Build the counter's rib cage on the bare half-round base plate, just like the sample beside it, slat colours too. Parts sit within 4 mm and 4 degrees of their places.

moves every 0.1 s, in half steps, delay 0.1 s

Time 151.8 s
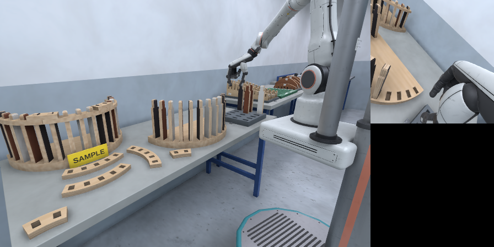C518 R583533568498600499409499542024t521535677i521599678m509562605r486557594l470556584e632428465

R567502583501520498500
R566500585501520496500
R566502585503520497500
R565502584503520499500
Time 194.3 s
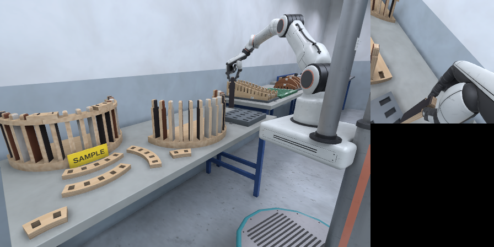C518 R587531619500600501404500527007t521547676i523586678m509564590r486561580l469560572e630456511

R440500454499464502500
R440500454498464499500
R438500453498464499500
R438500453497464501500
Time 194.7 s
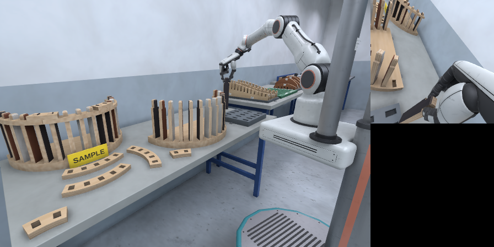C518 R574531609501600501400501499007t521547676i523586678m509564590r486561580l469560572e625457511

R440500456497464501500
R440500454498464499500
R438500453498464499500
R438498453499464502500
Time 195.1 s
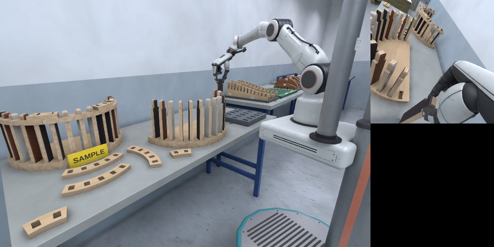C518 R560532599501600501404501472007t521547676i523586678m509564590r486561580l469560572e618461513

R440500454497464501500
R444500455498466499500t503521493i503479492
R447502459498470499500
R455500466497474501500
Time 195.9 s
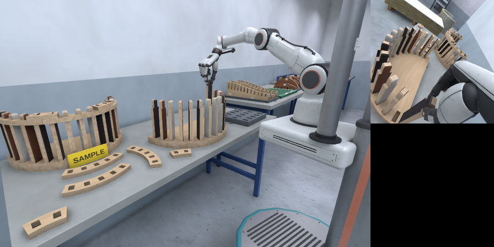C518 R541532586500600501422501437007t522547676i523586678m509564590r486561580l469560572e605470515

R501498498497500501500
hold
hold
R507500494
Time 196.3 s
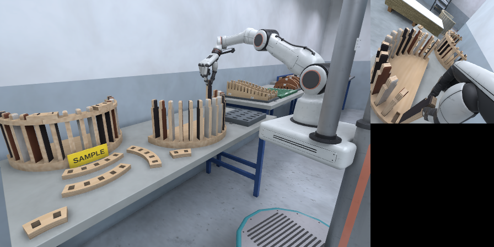C518 R541532585500600500422500437006t522547676i523586678m509564590r486561580l469560572e605472515

R511504489t502522493i503478492
R512508485
R511510483499502502500
R512514485
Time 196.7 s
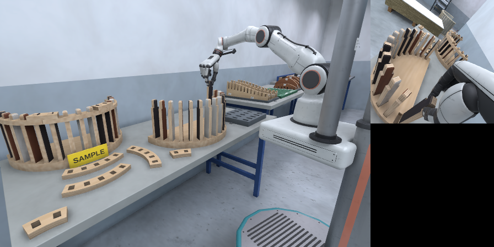C518 R542534583500600500422499437006t522547676i522586678m509564590r486561580l469560572e606468513

R511514487499500502500
R508516490
R505514493
R504514495
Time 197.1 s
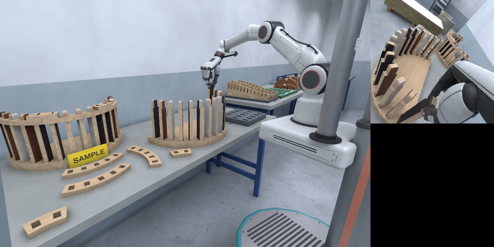C518 R544538581499600499422498437006t522547676i522586678m509564590r486561580l469560572e608463511

R503512497
R503512499
R502514501
R501516498
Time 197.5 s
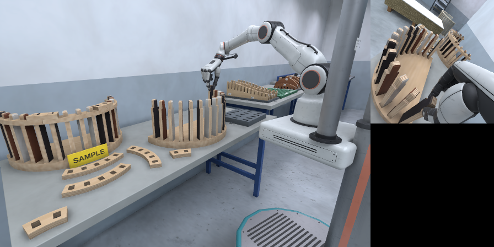C518 R544541581499600499422498437006t522547676i522586678m509564590r486561580l469560572e608463511

R501516498
R501508498
hold
hold
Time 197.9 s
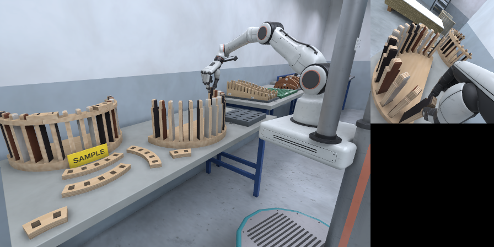C518 R544544581499600499422498437006t522547676i522586678m509564590r486561580l469560572e607464512

R503506499
R503518499t502516495i503483494
R503518499t501505499i501494499
R501510498t500499500i500501500
R501504498t500499500
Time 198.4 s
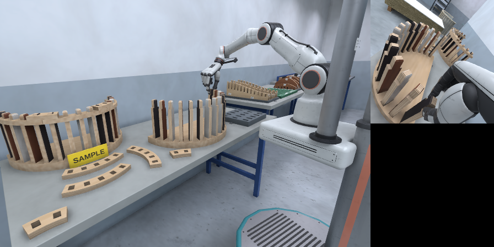C518 R544547581499600499422498437007t522546676i522586678m509564590r486561580l469560572e607465512

Rt500498500i500502500
Rt500498500i499502500
Rt500495500i499506500m500499502r500499502l500499502
Rt500491500i499509500m500499507r500500505l501496504
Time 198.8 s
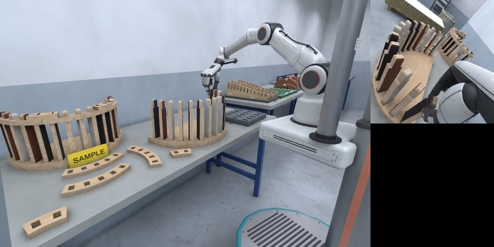C518 R544548581499600499422498437011t522544676i522589678m509564590r486561580l469560572e607465512

Rm500499506r500499506l501498504
Ri500504500m500499510r500499504l501498507
Rr500496506
Rm500500507r500498507l500499503
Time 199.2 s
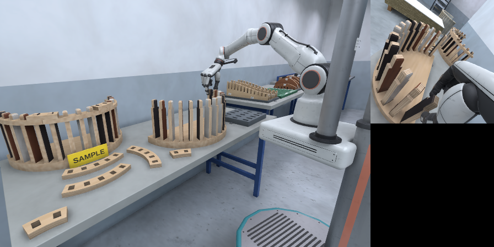C518 R544548581499600499422498437023t521535676i521598678m509562597r486560586l469557577e607465512

R503488499r500499506l501500502
R503474499m499500503r500500503l501500502
R501454498m499500502r500500502l501500502
R501442498l500500502
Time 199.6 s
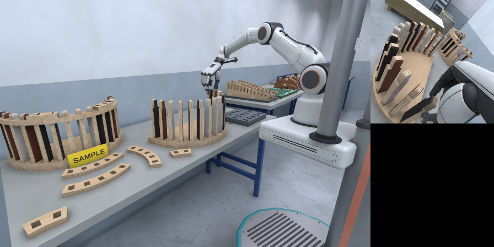C518 R544546581498600499422498437024t521535676i521598678m509561604r486557593l470556582e607464512

R501436496r500500501l500500502
R503440497
R503452499
R501468498
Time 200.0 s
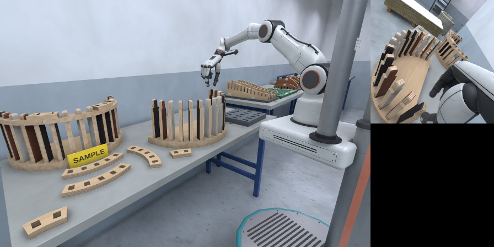C518 R544533581498600499422498437024t521535676i522598678m509561605r486557594l469556584e608462510

R501484498
hold
hold
hold
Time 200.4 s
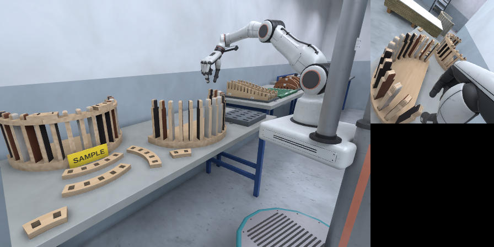C518 R544528581499600499422498437024t521535676i522598678m509561605r486557594l469556584e608462510

hold
hold
R503500499
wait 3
B499502501
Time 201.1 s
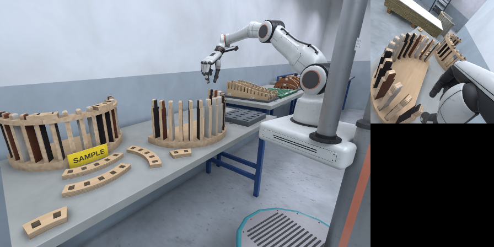C518 R544529581499600499422498437024t521535676i521598678m509561605r486557594l469556584e608462510

B497510505
R501498496 B494521510
B491532515
B488542521
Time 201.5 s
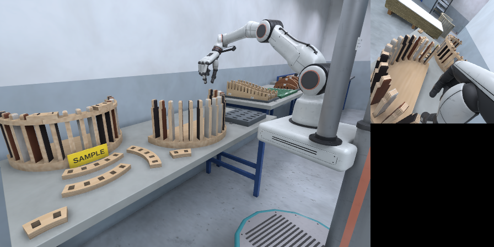C518 R537529575498600498423498436024t521535676i522598678m509561605r486557594l469556584e604462507

B485550525
B483554527
B481558530
B480562532
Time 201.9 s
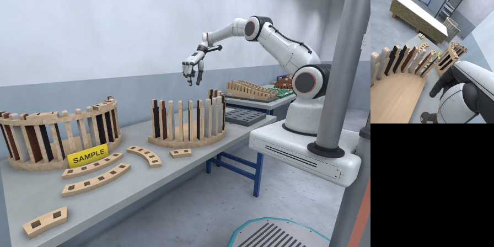C518 R511529548499600499429498430024t521535676i522598678m509561605r486557594l469556584e584462487

B481561531
B482558530
B483555528
B485549525
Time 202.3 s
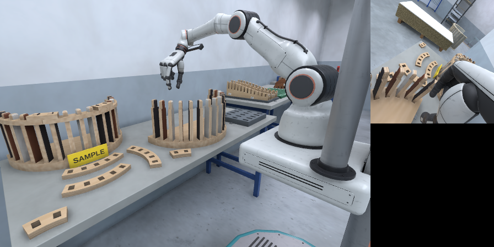C518 R482529514499600499436498423024t521535676i522598678m509561605r486557594l469556584e560462460

B488539520
B491529515
B494519510
B498509505
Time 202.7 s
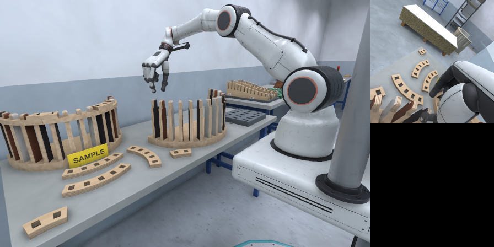C518 R466529492499600499440499420024t521535676i521598678m509561605r486557594l469556584e546462441

hold
hold
hold
hold
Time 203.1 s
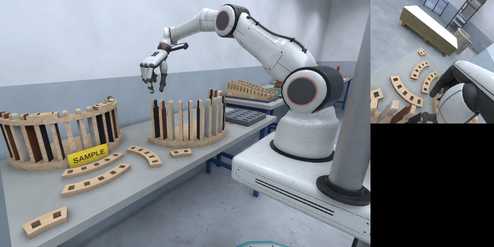C518 R465529491499600499441498420024t521535676i521598678m509561605r486557594l469556584e544462438

hold
hold
R494498491500506500500
R486498482500514500500
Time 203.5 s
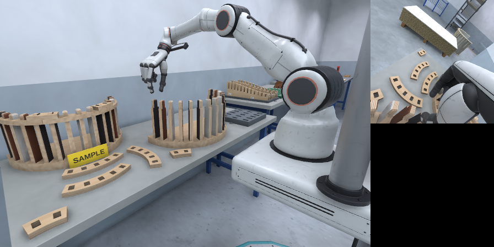C518 R465529490499600499440498420024t521535676i521598678m509561605r486557594l469556584e544462438

R476498471500522500500
R467498464500530500500
R460498457502534501500
R460498457502536501500
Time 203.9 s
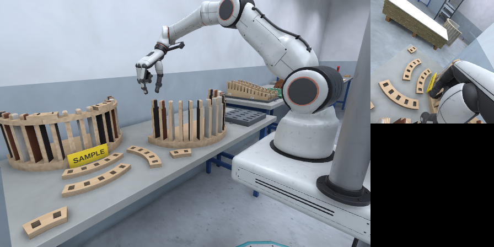C518 R458529484500600498426499433024t521535676i522598678m509561605r486557594l469556584e545455433

R460500457502536501500
R460502457502536501500t500497501i500503500
R458510456500536503500t500491501i500508500
R458518456500538503500t500490500i500510500
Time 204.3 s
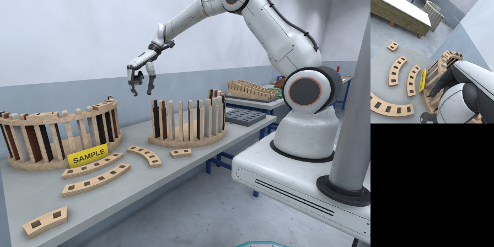C518 R448530475500600499410500455026t521533677i522600678m509561605r486557594l469556584e547447423

R460530457502538501500
R460540457502536501500
R458552456502536501500
R458560458502536501500t500499500
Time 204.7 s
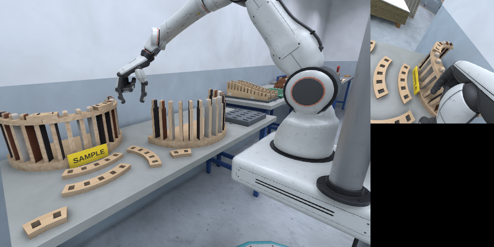C518 R439538465500600499402500482039t521525676i522609678m508561605r486557594l469556584e548442415

R460566457502536501500
R458568456503536502500
R458570456503536502500
R458568458502536501500
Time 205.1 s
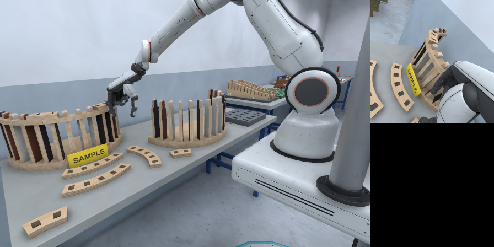C518 R429552456500600499400500510040t521524677i522609678m508561605r486557594l469556584e543442409

R467558464502532501500
R472546470502526501500
R474540472502522501500
R475540473502520501500
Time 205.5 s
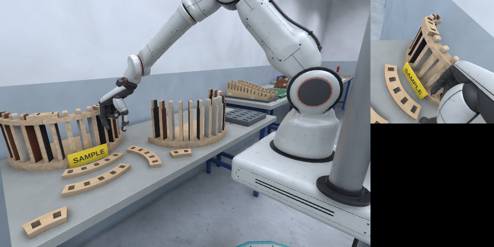C518 R421565449500600499405501532040t521524677i522609678m508561605r486557594l469556584e536446406

R476538475502520501500
R477536477503520500500
R477536477503520500500
R476538475502522501500
